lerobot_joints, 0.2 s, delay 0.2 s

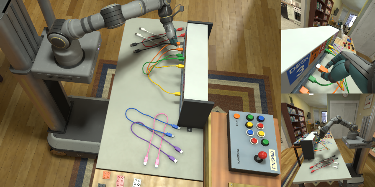R joints 3 60 54 78 94 -91 -19, 558 140 181, 41 0 -91, 0 -100 0, 5, tips 13 26 104, 13 50 106, 6 37 54. Torso joints 584. Base. Camera 491 -824 1262, -6 51 -86, 99 12 0
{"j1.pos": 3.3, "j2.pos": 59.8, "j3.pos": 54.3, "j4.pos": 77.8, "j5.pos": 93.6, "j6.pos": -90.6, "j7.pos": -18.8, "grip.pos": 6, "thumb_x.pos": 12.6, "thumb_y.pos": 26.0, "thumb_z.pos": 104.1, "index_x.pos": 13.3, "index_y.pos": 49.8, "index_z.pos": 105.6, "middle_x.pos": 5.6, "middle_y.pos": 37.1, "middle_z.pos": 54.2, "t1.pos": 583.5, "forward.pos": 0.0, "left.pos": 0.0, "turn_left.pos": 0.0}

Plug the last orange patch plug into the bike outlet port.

{"j1.pos": 3.0, "j2.pos": 60.5, "j3.pos": 53.9, "j4.pos": 76.6, "j5.pos": 93.2, "j6.pos": -90.2, "j7.pos": -19.2, "grip.pos": 0, "thumb_x.pos": 13.5, "thumb_y.pos": 31.8, "thumb_z.pos": 102.6, "index_x.pos": 13.7, "index_y.pos": 45.4, "index_z.pos": 104.4, "middle_x.pos": 5.5, "middle_y.pos": 37.1, "middle_z.pos": 55.0, "t1.pos": 583.5, "forward.pos": 0.1, "left.pos": 0.0, "turn_left.pos": 0.0}
